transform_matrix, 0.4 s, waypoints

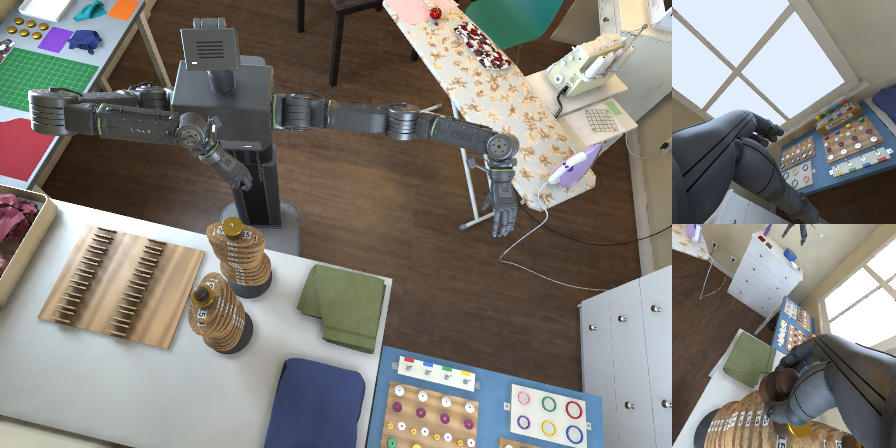R 308 61 555, 0 0 -100, 46 89 0, 30, tips 12 17 105, 20 60 105, 5 60 105, -8 36 47, -18 35 43. L 400 755 564, 30 3 -95, -95 -8 -30, 81, tips 13 10 103, 18 -89 104, 3 -90 105, -11 -90 102, -24 -88 86. Base. Camera 896 247 1569, -42 7 -90, 0 100 8
right matrix: -0.890 0.455 0.002 0.308 0.455 0.890 0.001 0.061 -0.002 0.002 -1.000 0.555; gripper: 0.030; thumb: 0.012 0.017 0.105; index: 0.020 0.060 0.105; middle: 0.005 0.060 0.105; ring: -0.008 0.036 0.047; little: -0.018 0.035 0.043
left matrix: 0.089 -0.949 0.303 0.400 -0.996 -0.084 0.028 0.755 -0.001 -0.304 -0.953 0.564; gripper: 0.081; thumb: 0.013 0.010 0.103; index: 0.018 -0.089 0.104; middle: 0.003 -0.090 0.105; ring: -0.011 -0.090 0.102; little: -0.024 -0.088 0.086
base: 0.000 0.000 0.000

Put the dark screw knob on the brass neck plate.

right matrix: -0.890 0.455 0.001 0.310 0.455 0.890 -0.003 0.066 -0.002 -0.002 -1.000 0.554; gripper: 0.016; thumb: 0.015 0.036 0.100; index: 0.018 0.049 0.103; middle: 0.005 0.051 0.102; little: -0.018 0.034 0.043
left matrix: 0.089 -0.950 0.301 0.400 -0.996 -0.086 0.024 0.757 0.003 -0.302 -0.953 0.559
base: 0.000 -0.001 0.000
